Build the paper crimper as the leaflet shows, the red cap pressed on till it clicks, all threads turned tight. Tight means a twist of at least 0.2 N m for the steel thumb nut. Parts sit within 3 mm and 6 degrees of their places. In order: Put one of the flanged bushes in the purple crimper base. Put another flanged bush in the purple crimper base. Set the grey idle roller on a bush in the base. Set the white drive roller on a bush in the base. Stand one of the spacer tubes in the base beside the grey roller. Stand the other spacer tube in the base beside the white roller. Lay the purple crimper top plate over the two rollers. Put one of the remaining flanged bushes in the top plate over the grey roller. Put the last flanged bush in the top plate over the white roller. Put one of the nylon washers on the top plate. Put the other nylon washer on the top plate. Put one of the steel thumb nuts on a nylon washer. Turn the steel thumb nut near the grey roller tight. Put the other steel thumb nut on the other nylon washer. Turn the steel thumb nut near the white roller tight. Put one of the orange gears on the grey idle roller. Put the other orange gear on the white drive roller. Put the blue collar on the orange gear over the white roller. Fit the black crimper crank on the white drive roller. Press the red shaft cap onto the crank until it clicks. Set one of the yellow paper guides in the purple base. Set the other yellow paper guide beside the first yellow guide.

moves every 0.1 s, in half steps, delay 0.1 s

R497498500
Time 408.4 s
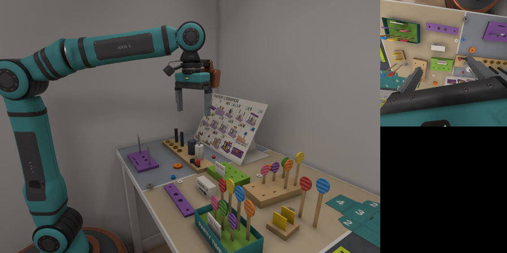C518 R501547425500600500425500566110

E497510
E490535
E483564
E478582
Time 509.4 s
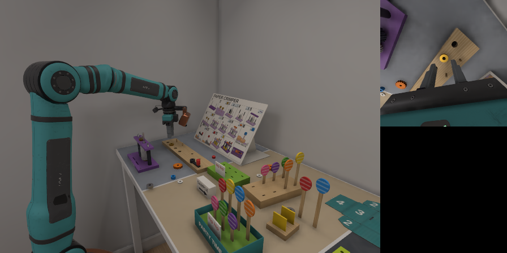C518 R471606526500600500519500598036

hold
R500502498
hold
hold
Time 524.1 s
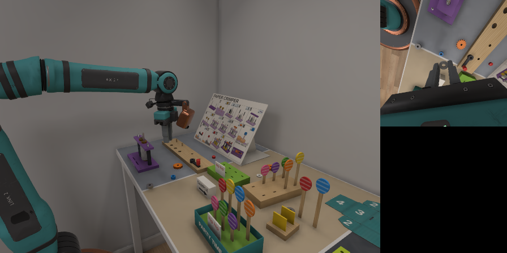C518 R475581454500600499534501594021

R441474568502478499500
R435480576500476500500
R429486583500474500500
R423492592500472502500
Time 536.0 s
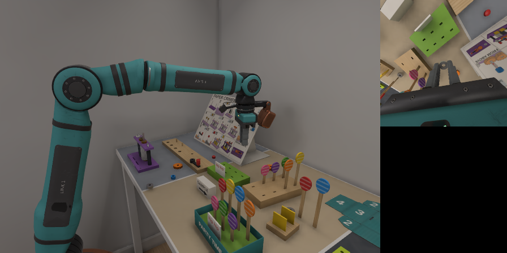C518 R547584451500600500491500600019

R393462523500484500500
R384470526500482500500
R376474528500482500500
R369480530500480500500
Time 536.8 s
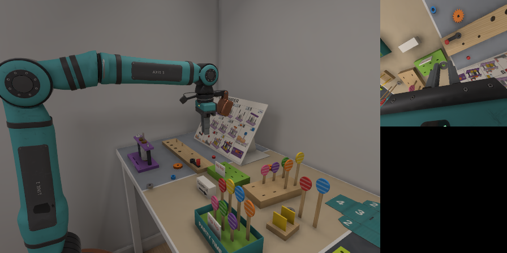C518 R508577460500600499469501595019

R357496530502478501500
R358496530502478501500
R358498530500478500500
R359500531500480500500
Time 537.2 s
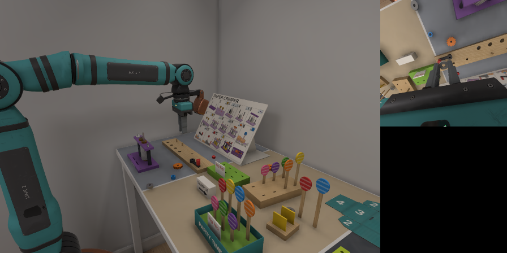C518 R488577465501600500459500591019

R360502532502482501500
R367508530501484503500
R377518528501486503500
R399532522502488501500
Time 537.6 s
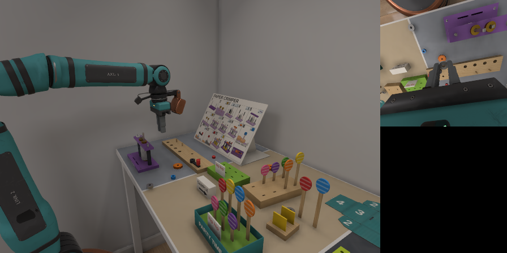C518 R462577471501600500448501586019

R424544517502492501500
R453542510
R475536505
R490522501
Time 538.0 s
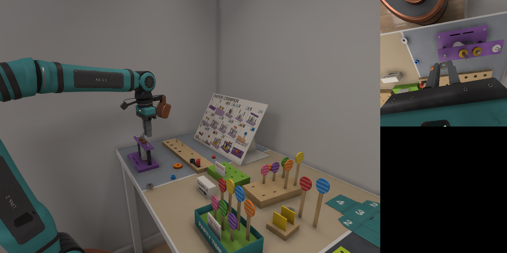C518 R451583473500600500445500583019

R496512499500500500500
hold
hold
hold
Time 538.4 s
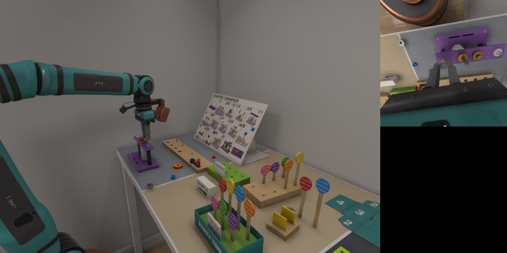C518 R450587474500600500445500583019

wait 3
R499500497
hold
hold
R501498498
hold
hold
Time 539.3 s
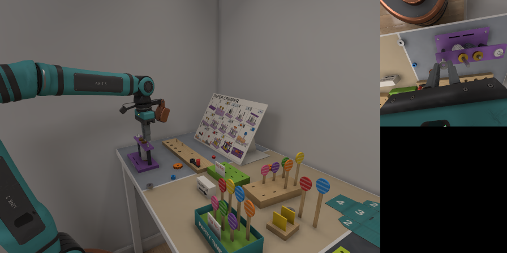C518 R450587473500600500444500583019

hold
hold
R499506497
R498514496
R498522496
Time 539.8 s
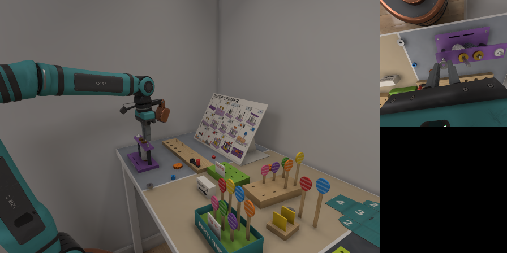C518 R450588473500600500444500583019

R499524497
R498526499
R498526499
R498524499
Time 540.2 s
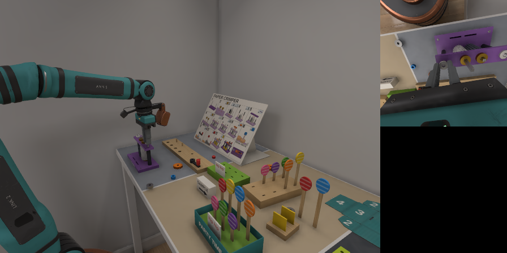C518 R450592473500600500445500583019

R498518499
hold
R498504499
hold
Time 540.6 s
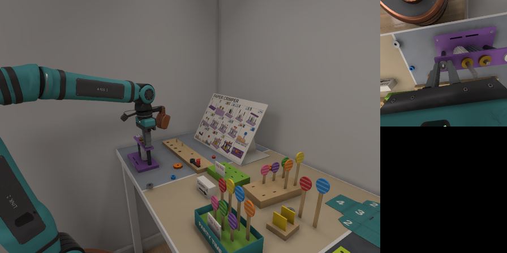C518 R450595473500600500445500583019

hold
hold
R499498497502500501510
R499498497502500501508
hold
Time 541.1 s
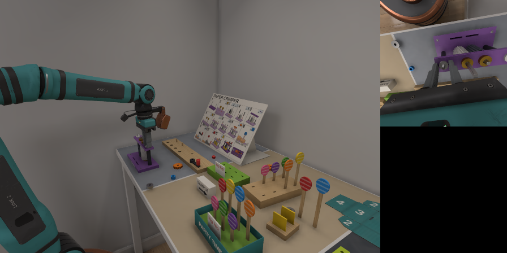C518 R450595473500600501444499583027

hold
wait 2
R500484500
R498470499
R499456494500498500500
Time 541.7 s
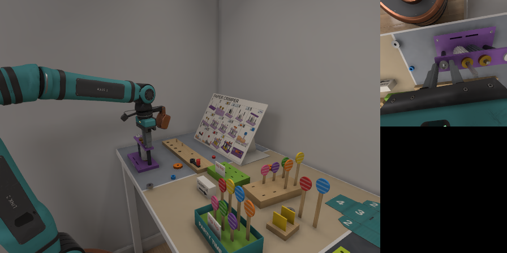C518 R450593473500600501445499583027

R500454486500496500500
R505458467500488500500
R508466450500478500500
R511476429498468499500
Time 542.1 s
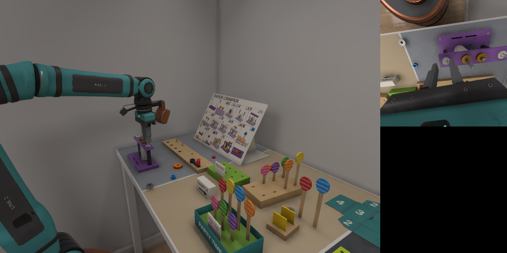C518 R451587469500600501440499580027

R513484417498460499509
R514490411498456499500
R514494412500452500500
R512500417500452500500
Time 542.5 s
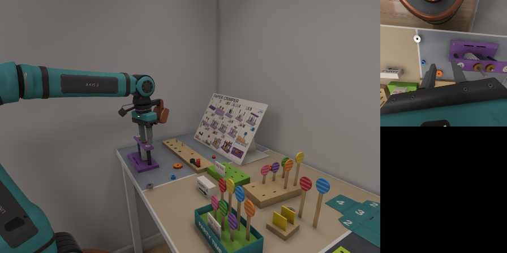C518 R453585457500600500425500566036

R512504423500454500500
R511512429499458498500
R510520433499460498500
R508528439499462498500
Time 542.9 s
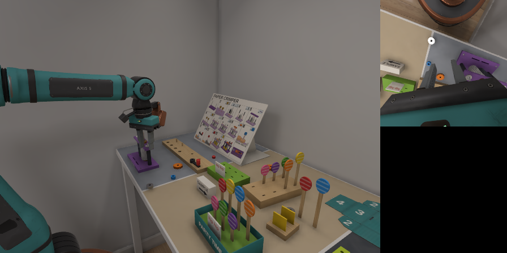C518 R455587443500600501409500542036

R508536446499462498500
R507544452500464500500
R505550458500466500500
R505558465498468501500
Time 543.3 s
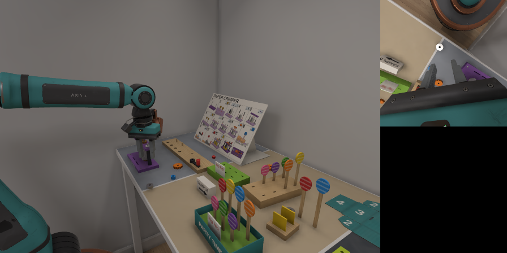C518 R457594435500600501402500522036

R504564474498472498500
R503572481500480498500
R500576488500488500500
R499566492
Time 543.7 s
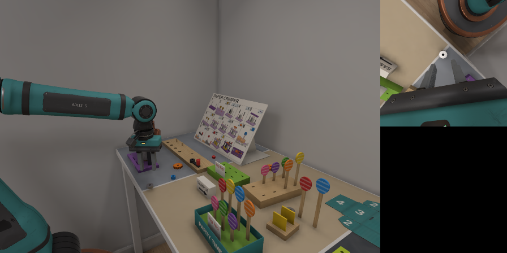C518 R457604432500600500400500509036

R499550494500498500500
R500528496
hold
hold
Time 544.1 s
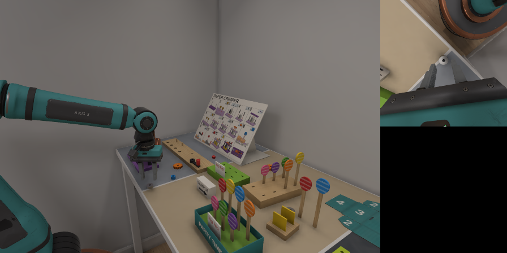C518 R457612431500600500400500508036

hold
hold
R498508498500502500500
R498520498
R498532498500502500500
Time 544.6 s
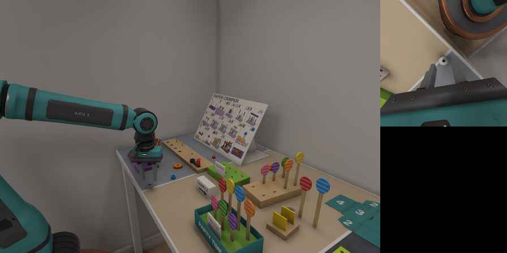C518 R457613431500600500400500509036

R498538500500502500500
R498536500
R498528498
R500516498
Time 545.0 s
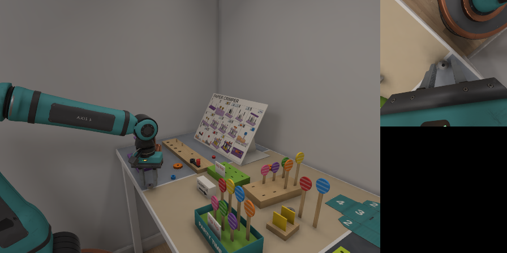C518 R457619431500600500400500510036

R500506498
hold
R498500500500500500482
hold
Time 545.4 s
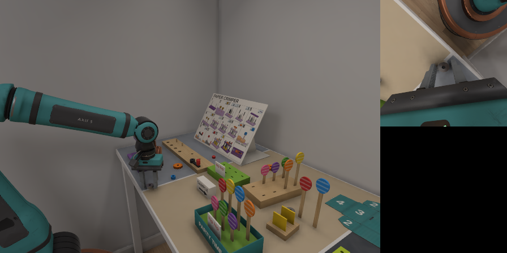C518 R457620431500600500400500510028

R498498498
R500498498
hold
R500498498500500500491
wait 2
R498482500
R498464500
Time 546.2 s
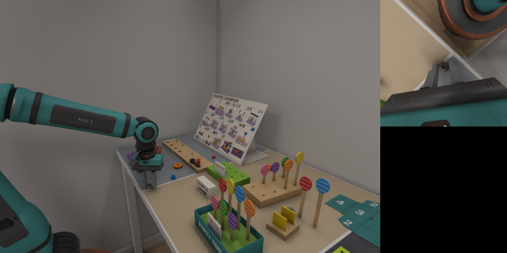C518 R457620431500600500400500510026

R498436502
R496416504502498500500
R495402509500488500500
R491398515500474500500
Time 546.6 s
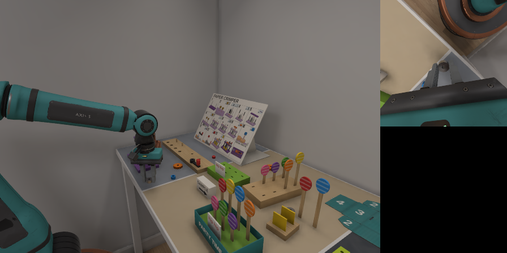C518 R457610432500600500400500509026

R490402523500460500500
R489408528500450500500
R487416536500442500500
R484422543500438500500
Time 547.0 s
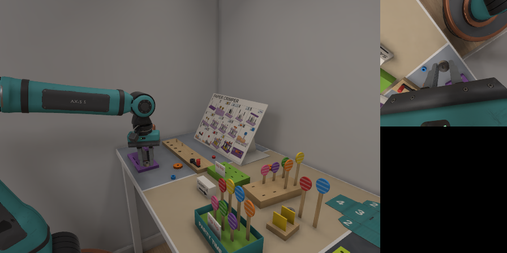C518 R456596435500600500400500490026

R481432549500436500500
R481438555500434500500
R479448561502432501500
R478456563502432501500
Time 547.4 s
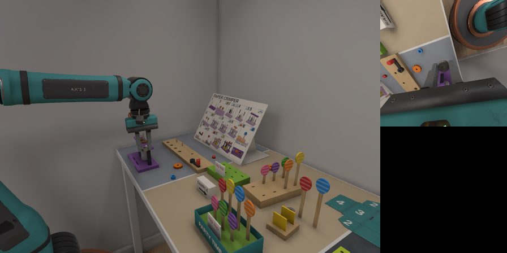C518 R453585443501600500410500456026

R476464565502432501500
R474470566500432500500
R474476569500432500500
R474482571500432500500
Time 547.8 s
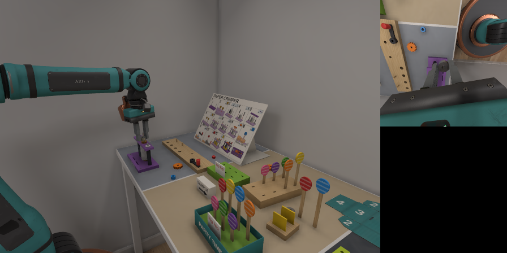C518 R449578455501600500438500422026

R474486570501430502500
R475492570501430502500
R475494571501432502500
R473496570500432500500
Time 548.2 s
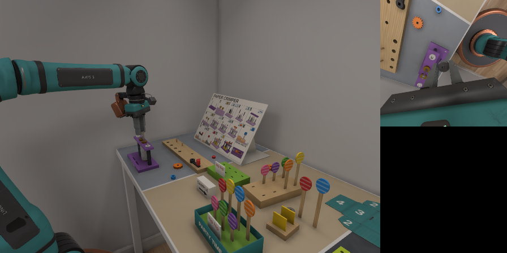C518 R446576465500600500469500405026

R473498572500432500500
R473498574500432500500
R474498577500432500500
R472500578500430500500
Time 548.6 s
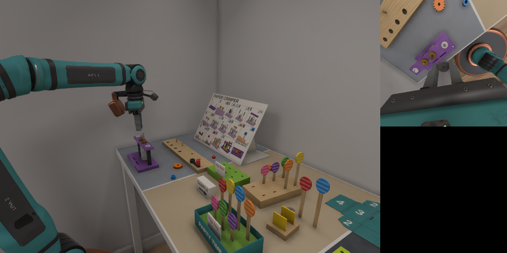C518 R442576477501600500507500400026

R470500582502430500500
R468504585502432501500
R468510586502434501500
R471520584500438500500
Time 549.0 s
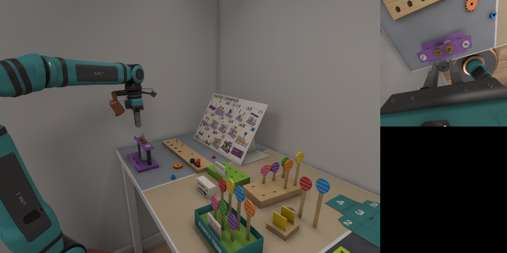C518 R436576493501600500550500413026

R473532573500446500500
R479542557500458500500
R486542533501474501500
R493536515
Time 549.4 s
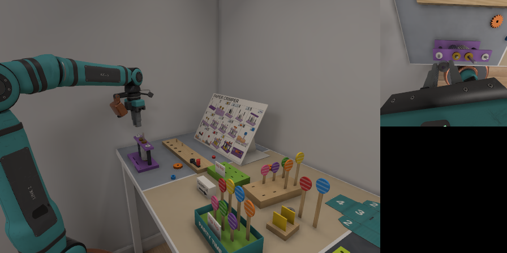C518 R433581504501600500571499430026

R497524506
R499512501500498500500
R500504500
hold
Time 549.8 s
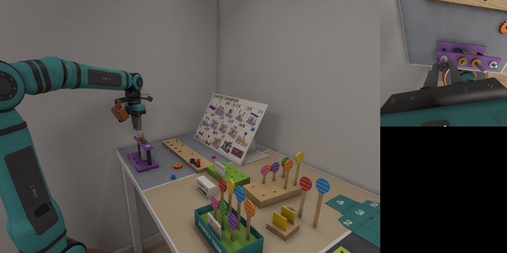C518 R432586506500600500575500434026

R500500497
hold
hold
hold
R499506498
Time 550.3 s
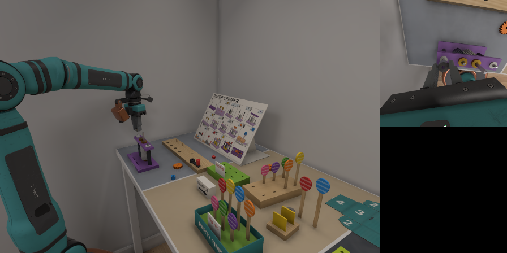C518 R432587506500600500576500434026

R499514498
R500522497
R500522497
R500520497
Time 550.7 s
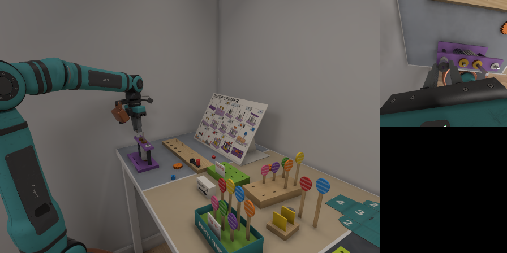C518 R432589506500600500575500434026

R499518498500504500500
R499510498500524500500
R499504498501552502500
R499500499501588501500
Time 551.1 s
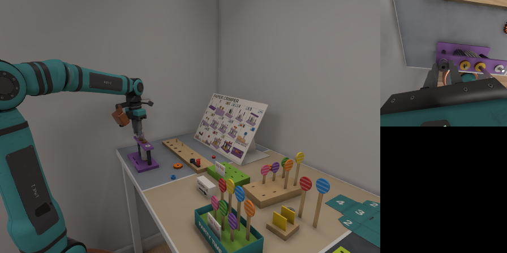C518 R432592506500600500573500432026

R499498499501614501500
R498500499502632501500
R499500497502638501500
R499500498502642500500
